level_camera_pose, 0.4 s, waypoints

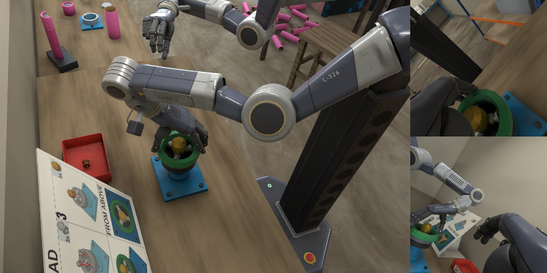R -91 554 804, -5 65 -76, -23 -74 -63, 54, tips 15 12 125, 24 81 125, 6 82 125, -10 40 66, -22 39 59. L -25 638 518, 0 100 0, -100 0 -7, 96, tips 15 12 123, 22 -107 124, 4 -106 125, -12 -103 122, -28 -100 105. Base. Camera 761, 5 75 66, 100 -6 0
R477638451495565424477426437054t500500500i500500500m500500500r500500500l500500500 L494660379500600500400500493096t500500500i500500500m500500500r500500500l500500500 B500500500

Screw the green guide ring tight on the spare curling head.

R477639451495565424477426437055t500499500 L494660380500600500400500492096t500503500i500498499m500497499r500497500l500498499
